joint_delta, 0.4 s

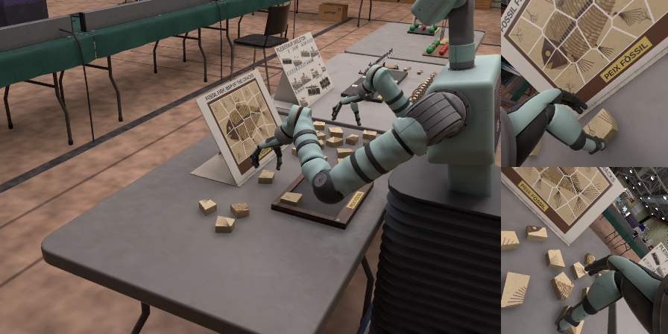R joints 20 26 9 133 68 -130 66, 451 -301 105, 0 0 -100, 100 -9 0, 81, tips 13 -10 103, 18 89 104, 3 90 105. L joints 51 21 -34 95 46 -113 93, 580 88 53, 0 -1 -100, -98 -17 0, 57, tips 13 -5 105, 18 -74 105, 3 -74 105. Torso joints 182. Base. Camera -55 1443 771, 41 -80 -44, -88 -47 2

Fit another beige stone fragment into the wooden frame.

R500500500500500501500500t500500500i500500500 L500494500494493495510501t500500500i500500500m501500500 B500500500
